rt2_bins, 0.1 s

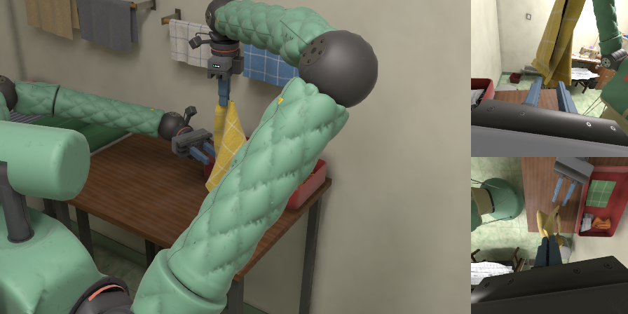R 660 -1 381, 0 0 -100, 96 26 -1, 2. L 694 65 181, -32 -95 -7, -95 32 -1, 30. Camera -357 -710 903, 73 48 -48, 56 -83 2

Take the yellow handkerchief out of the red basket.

0 128 128 128 128 128 128 249 126 124 128 128 128 128 186
